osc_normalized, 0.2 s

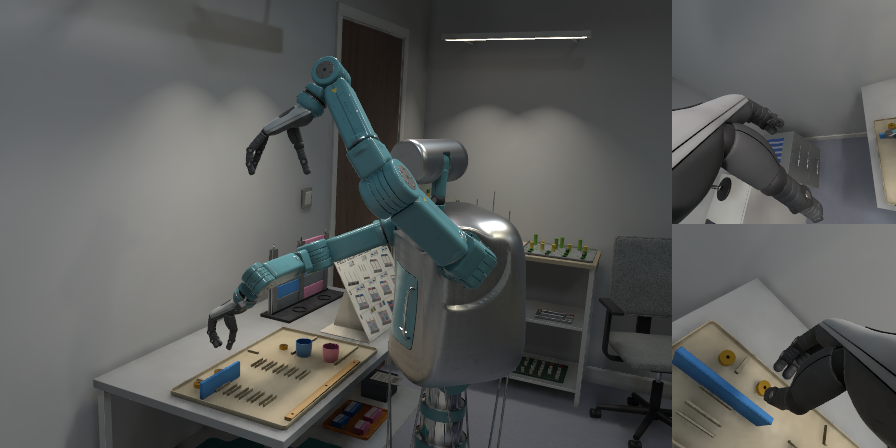R 604 -97 115, -1 0 -100, 82 -58 -1, 22, tips 15 28 124, 21 65 125, 4 66 125. L 478 184 624, 0 0 -100, -100 0 0, 96, tips 15 12 123, 21 -106 124, 4 -106 125. Base. Camera 566 1471 750, -16 -97 -18, -99 16 4

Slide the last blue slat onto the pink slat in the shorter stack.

[0.029, 0.161, -0.093, -0.012, -0.003, -0.020, 0.52, 0.000, 0.000, 0.000, 0.000, 0.000, 0.000, 0.000, 0.000, 0.000, 0.000, 0.000, 0.000, 0.000, 0.000, 0.000, -1.00, 0.000, 0.000, 0.000, 0.000, 0.000, 0.000, 0.000, 0.000, 0.000, 0.000, 0.000, 0.000]
